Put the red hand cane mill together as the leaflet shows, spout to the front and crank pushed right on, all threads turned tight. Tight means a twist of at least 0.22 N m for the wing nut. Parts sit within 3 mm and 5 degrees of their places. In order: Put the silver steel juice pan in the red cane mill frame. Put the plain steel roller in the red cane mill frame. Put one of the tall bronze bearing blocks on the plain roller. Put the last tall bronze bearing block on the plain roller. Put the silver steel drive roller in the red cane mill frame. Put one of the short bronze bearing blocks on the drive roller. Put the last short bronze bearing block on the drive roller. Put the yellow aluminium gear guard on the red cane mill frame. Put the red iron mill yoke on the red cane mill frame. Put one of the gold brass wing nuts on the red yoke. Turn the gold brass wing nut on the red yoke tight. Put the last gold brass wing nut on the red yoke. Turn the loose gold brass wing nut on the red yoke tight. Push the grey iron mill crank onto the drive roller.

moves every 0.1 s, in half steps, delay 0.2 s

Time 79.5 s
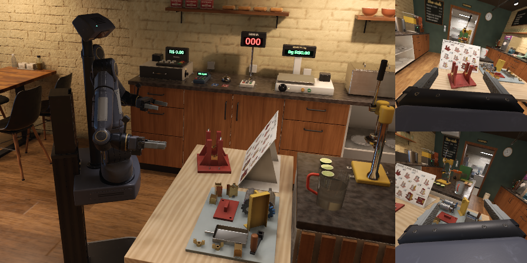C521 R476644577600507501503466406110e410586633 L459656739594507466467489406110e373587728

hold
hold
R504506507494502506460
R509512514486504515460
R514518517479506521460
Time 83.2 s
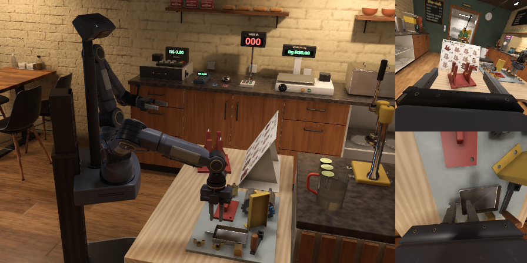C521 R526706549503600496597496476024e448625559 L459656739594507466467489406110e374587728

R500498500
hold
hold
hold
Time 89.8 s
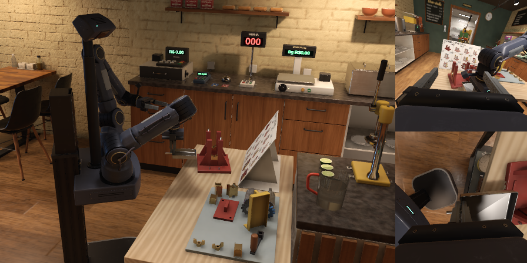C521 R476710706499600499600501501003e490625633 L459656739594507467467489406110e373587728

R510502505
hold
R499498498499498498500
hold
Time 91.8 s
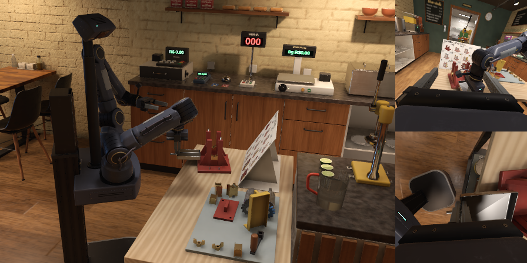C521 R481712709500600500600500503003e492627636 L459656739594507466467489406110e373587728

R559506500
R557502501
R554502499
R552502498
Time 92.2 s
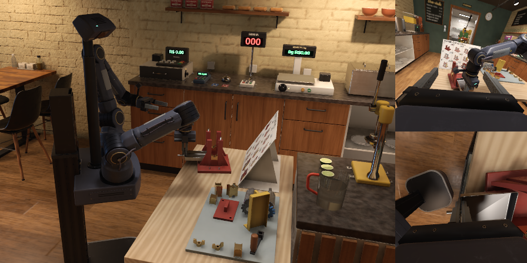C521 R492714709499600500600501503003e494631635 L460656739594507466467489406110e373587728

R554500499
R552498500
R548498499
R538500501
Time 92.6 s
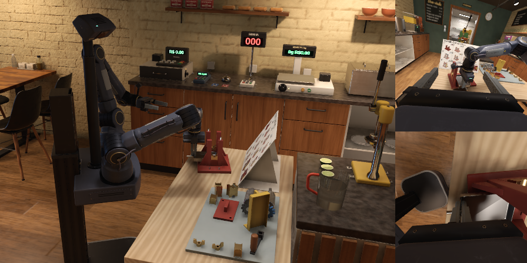C521 R504715709500600500600500503003e495634635 L459656739594507466467489406110e373587728

R527504500
R515508500
R504508499
R499504498
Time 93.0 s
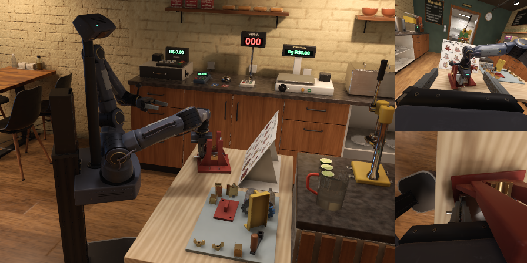C521 R513716710500600500600500503003e497637636 L459656739594507466467489406110e373587728

hold
R497498499500502500500
hold
R497498499500500500515
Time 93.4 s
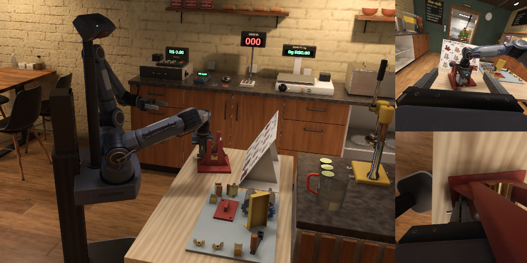C521 R514717710500600500600500503003e497638636 L459656739594507466467489406110e373587728

hold
hold
hold
hold
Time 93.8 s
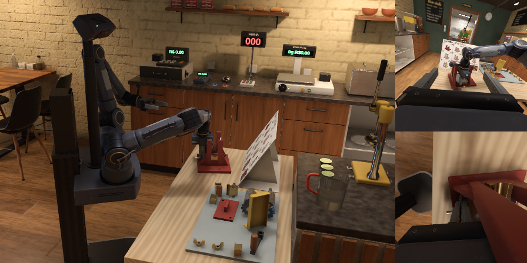C521 R513717710500600500600500502003e497638636 L459656739594507466467489406110e373587728

hold
R499500498
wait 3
R494474500
R485452499
R466454498
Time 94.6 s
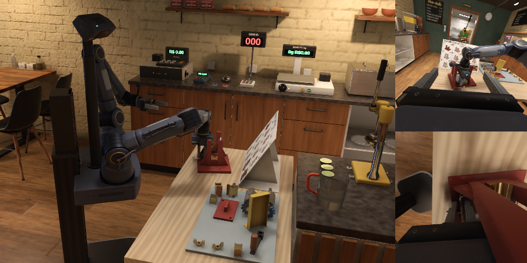C521 R514717710500600500600500502018e497638636 L459656739594507466467489406110e373587728

R446472496
R438482490502508499500
R443488480502518499500
R456490468504528499500
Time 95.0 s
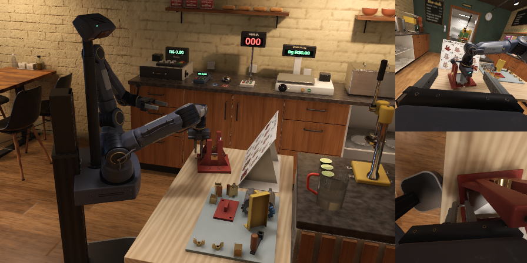C521 R507709709500600500600500502018e495632634 L459656739594507466467489406110e373587728

R466490458504534501500e487474454
R475490449506538500500e485474446
R485490446506538498540
R493490444506538498540
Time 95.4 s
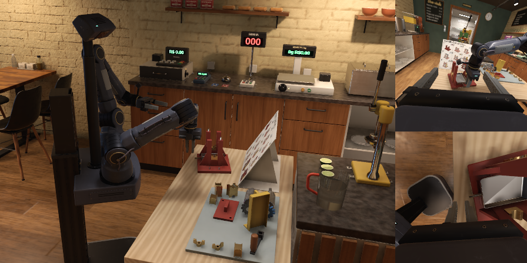C521 R497707703501600502599499484018e492626627 L459656739594507466467489406110e373587728

R497490444504538499540
R503488442504538499538
R506488446504538499500
R508490447506536500500
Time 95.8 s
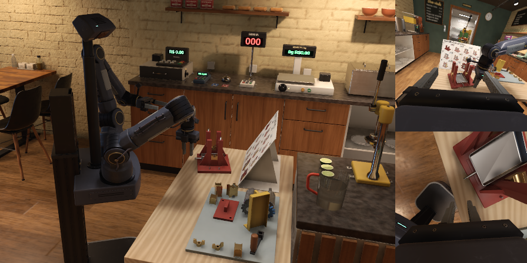C521 R495705692503600506590499456036e486619616 L459656739594507466467489406110e373587728

R512490446506538500500
R514490445504538499500
R515490447504538499500
R517490448506538498500
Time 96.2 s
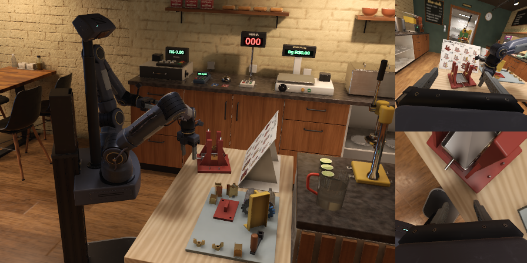C521 R498703680506599509574502433060e479613605 L459656739594507466467489406110e373587728

R519490448506538498500
R520490450504536501500
R520492450504538501500
R520492452504538499500
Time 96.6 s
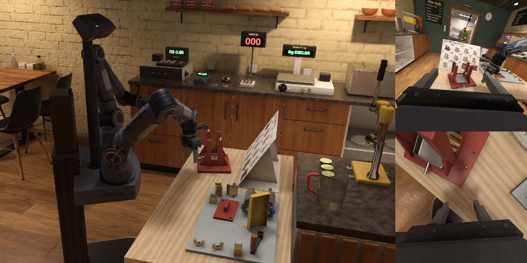C521 R502701669510599510552504415060e471608598 L459656739594507466467489406110e373587728

R522492451506538498500
R525492452506536498500
R525492452506538498500
R525492454504536501500
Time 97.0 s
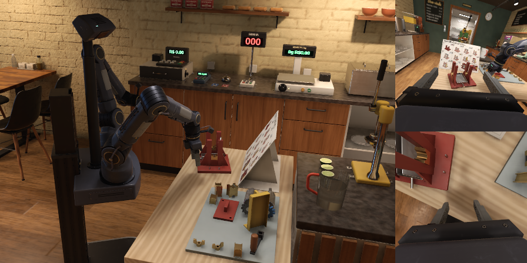C521 R506700659513599511526507404060e463605593 L459656739594507466467489406110e373587728

R525492454504536501500
R528494455506536498500
R528494455506538498500
R528494455506538498500
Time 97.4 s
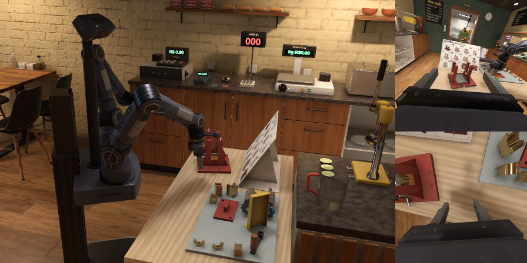C521 R512698648516598511499511401060e458602591 L459656739594507466467489406110e373587728

R530494455504538499500
R528494457504538499500
R530494457506538498500
R530494457506538498500e499504490
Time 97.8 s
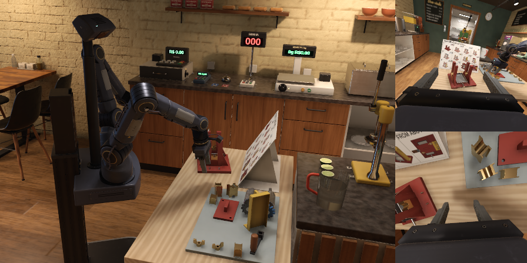C521 R519697639520598510471515405060e455601590 L459656739594507466467489406110e373587728

R531496459506536498500
R531496459506536498500
R533496460506538498500
R533496460506538498500
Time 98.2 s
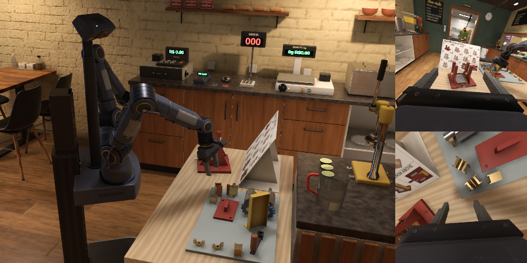C521 R526697630523597508446520418060e454602588 L459656739594507466467489406110e373587728

R534498462506536498500
R534498462506538498500
R535498464506538498500
R535498464506536498500
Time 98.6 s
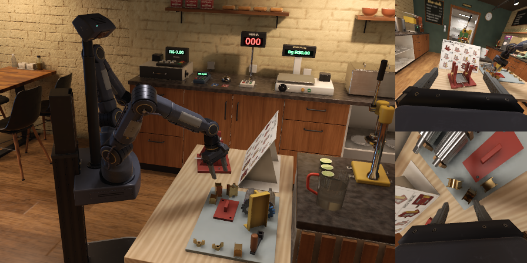C521 R533696621526596506426524437060e456603587 L459656739594507466467489406110e373587728

R537498463506538498500
R535500466505538496500
R538500467505538496500
R538500467505538496500
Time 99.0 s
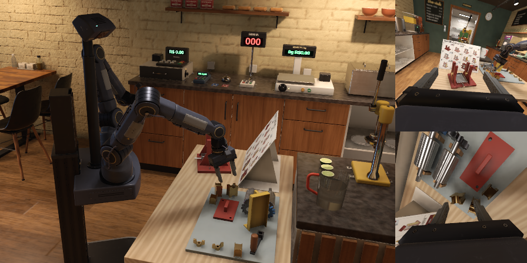C521 R541696613528596502412527462060e459605587 L459656739594507466467489406110e373587728

R536502469506536498500
R539502471505536496500
R539504471505536496500
R538504473505536496500
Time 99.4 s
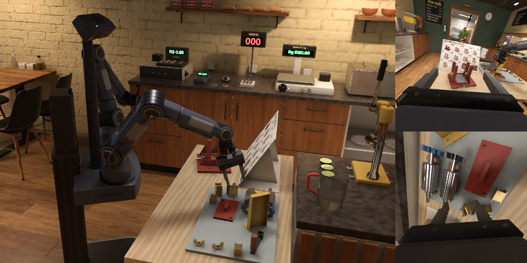C521 R550697606530595498405529489060e464608588 L459656739594507466467489406110e373587728

R534502476503534497500
R526502483501524497500
R520500490501518497500
R508500493
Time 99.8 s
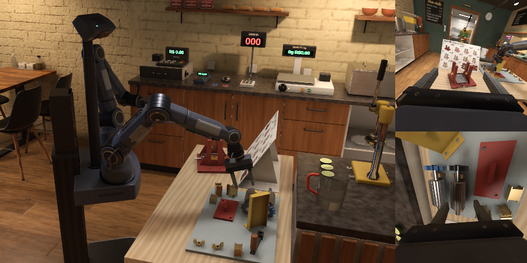C521 R558698600531595494406531515060e470611589 L460656739594507466467489406110e373587728

hold
hold
hold
hold
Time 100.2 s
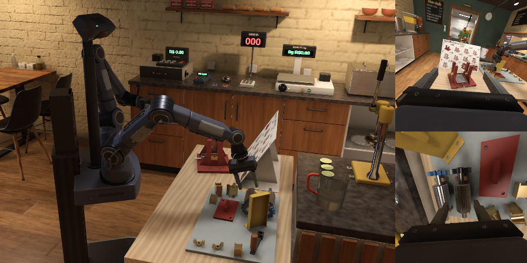C521 R561698598531595492408532523060e472613590 L459656739594507466467489406110e373587728

hold
R497498503
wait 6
R501518497
R504536492
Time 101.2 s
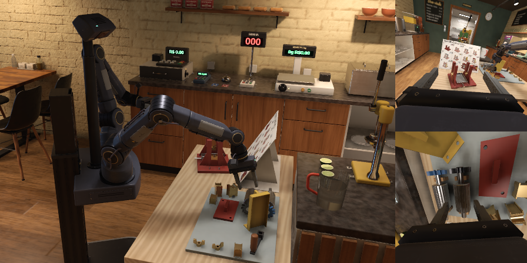C521 R561698599531595492408532523060e472613590 L459656739594507466467489406110e373587728

R504540492503500501500
R505532494
R505530496500500500500
R508528498
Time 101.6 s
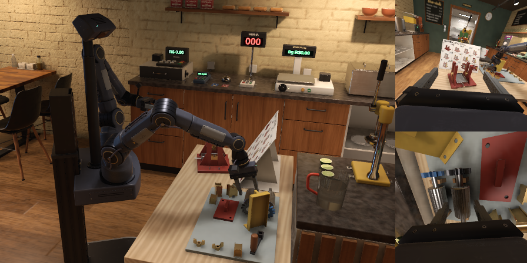C521 R562705597530595493408531523060e474616589 L460656739594507466467489406110e373587728

R508526499
R506522498
R502512499
R500502500
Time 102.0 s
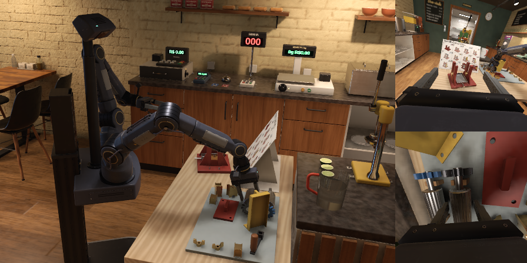C521 R564712597530595492408531523060e477619589 L460656739594507466467489406110e373587728

hold
R498498501500500500460
R498498501500500500460
R498498501500500500460
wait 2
R498498501500500500460
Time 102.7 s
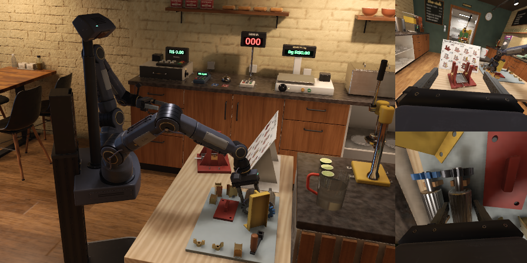C521 R564713597530595492408531523060e478620589 L459656739594507466467489406110e373587728

R498498501500500500490
R498498501500500500490
R498498501500500500490
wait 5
R498478501
R498456501
R497430503499498498500
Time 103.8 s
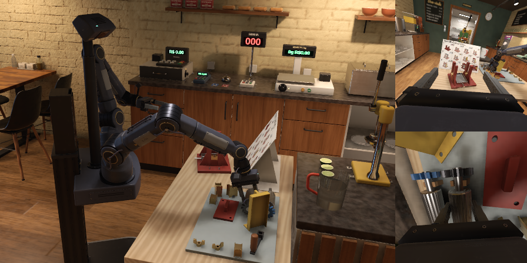C521 R564713597530595492408531523049e478621589 L459656739594507466467489406110e373587728

R495410512
R490392528499496498500
R485390545500494500500
R480396561500494500500
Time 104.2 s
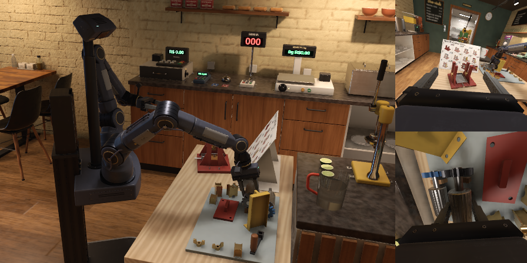C521 R564704597529595493407530522049e475617589 L460656739594507466467489406110e373587727

R475414573501494502500
R472422584501494502500
R470432589500494500500
R467440594500492500500
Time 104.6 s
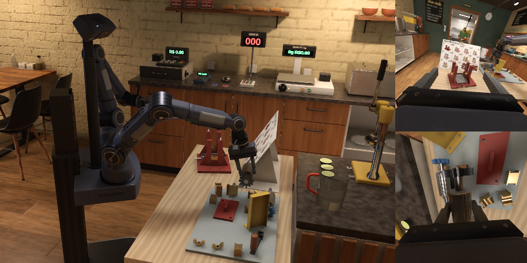C521 R560685609528596495406528518049e470609594 L460656739594507467467489406110e373587727

R468446596501492502500
R466452599501494502500
R466458597501494502500
R465462599501494502500
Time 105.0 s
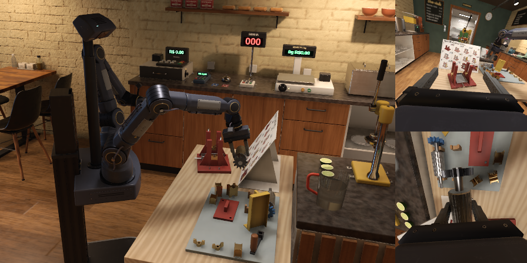C521 R554674629526596496405526514049e468605600 L460656739594507466467489406110e373587727

R466466599500494500500
R465470601500494500500
R463472602501494502500
R463478602501494502500
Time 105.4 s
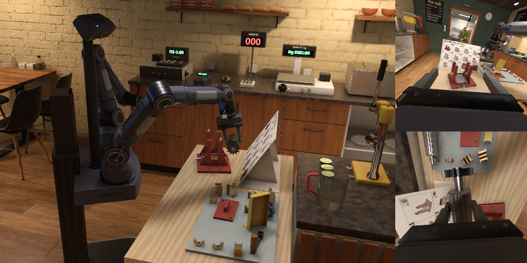C521 R547668649525597497404525510049e468603607 L460656739594507466467489406110e373587727

R465482599501494502500
R465486599501494502500
R466490597501494502500
R465498595501494502500
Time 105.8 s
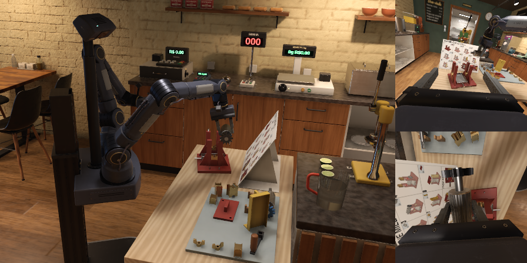C521 R540666672522597499403522506049e472604617 L460656739594507467467489406110e373587727

R468502590500494500500
R470506577500494500500
R476510562501496502500
R481516546501496502500
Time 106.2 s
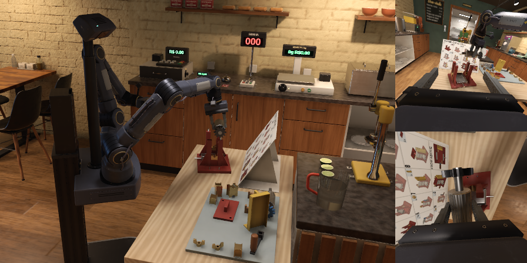C521 R533668693521598500402521502049e475606629 L460656739594507467467489406110e373587727

R485520532
R490516516
R494508508500498500500
R496498501
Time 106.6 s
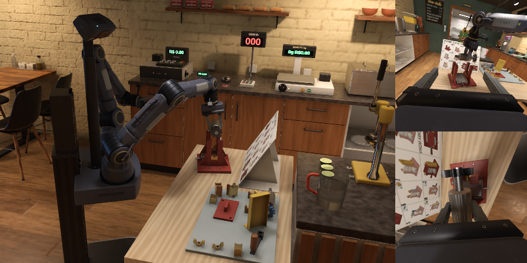C521 R530673704519598500402519499049e477609637 L460656739594507467467489406110e373587727

hold
hold
hold
hold
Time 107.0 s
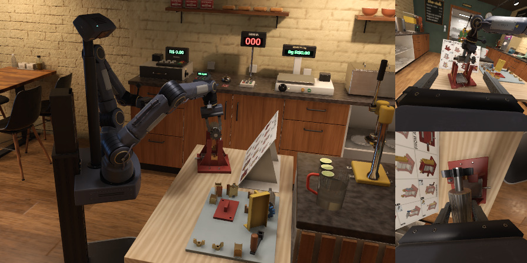C521 R529676705519598500402519498049e478610638 L460656739594507466467489406110e373587727

R497486499499500498500
R497486497
hold
hold
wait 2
